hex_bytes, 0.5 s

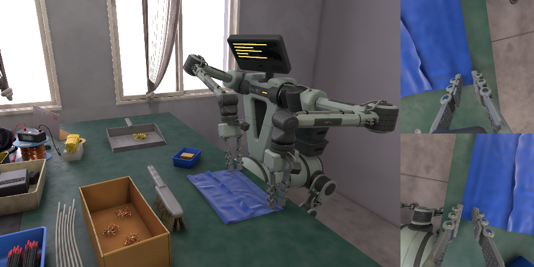R 131 461 978, 12 95 -29, -93 0 -38, 23. L 228 463 741, 0 100 0, 92 0 40, 23. Camera 1244, 0 32 95, 100 0 0

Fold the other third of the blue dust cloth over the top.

7F88057F67EF804803D608008008008018097FFD64
